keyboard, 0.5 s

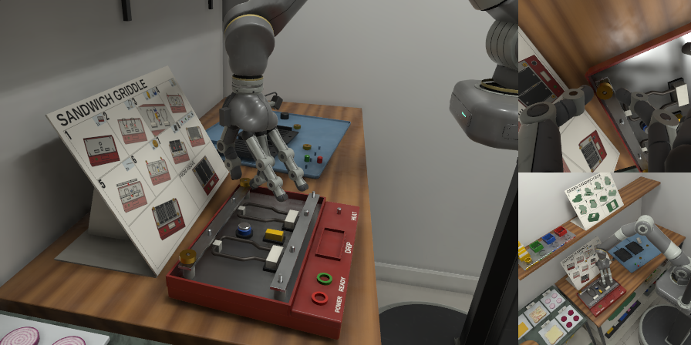R -18 355 754, -1 100 0, 72 1 -70, 31, tips 0 -28 176, 30 125 157, 0 26 178, -30 125 157. Base. Camera 1301, 1 42 91, 100 -3 0

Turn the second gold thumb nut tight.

> d1 q33 x13 thumb 0 7 0 middle 0 -5 0
